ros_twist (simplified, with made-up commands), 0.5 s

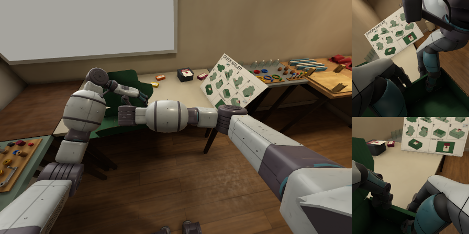R 679 67 43, 49 21 -85, 20 -97 -12, 4, tips 26 40 153, 30 64 155, 7 64 154. L 729 135 95, 0 -10 -100, -10 99 -10, 81, tips 21 -7 154, 30 -110 154, 6 -108 155. Base. Head -10 50. Camera 170 -14 618, 63 -11 -76, -17 -98 0

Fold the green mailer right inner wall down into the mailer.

right_twist: {linear: {x: 0.000, y: 0.000, z: 0.000}, angular: {x: 0.00, y: 0.00, z: 0.00}}
right_gripper: {position: 0.000}
right_thumb: {thumb_x: 0.000, thumb_y: 0.000, thumb_z: 0.000}
right_index: {index_x: -0.001, index_y: -0.001, index_z: 0.000}
right_middle: {middle_x: -0.001, middle_y: -0.002, middle_z: 0.000}
left_twist: {linear: {x: 0.000, y: 0.000, z: -0.002}, angular: {x: 0.00, y: 0.00, z: 0.00}}
left_gripper: {position: 0.066}
left_thumb: {thumb_x: 0.000, thumb_y: 0.000, thumb_z: 0.000}
left_index: {index_x: 0.001, index_y: 0.002, index_z: -0.001}
left_middle: {middle_x: 0.000, middle_y: 0.000, middle_z: 0.000}
cmd_vel: {linear: {x: 0.000, y: 0.000}, angular: {z: 0.000}}
head: {pan: 0.00, tilt: 0.00}
